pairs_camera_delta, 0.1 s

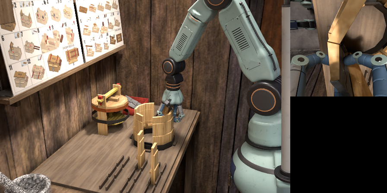R 119 106 1333, 0 93 36, -65 -27 71, 20, tips 0 -17 132, 16 9 133, -16 9 133. Base. Camera 675, 0 -94 -35

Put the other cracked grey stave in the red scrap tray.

position x=+0 y=+0 z=+0 grip=-7 thumb thumb_x=+0 thumb_y=+3 thumb_z=+0 index index_x=+1 index_y=+0 index_z=+0 middle middle_x=+5 middle_y=-2 middle_z=+0 | base forward=+0 left=+0 turn_left=+0.0
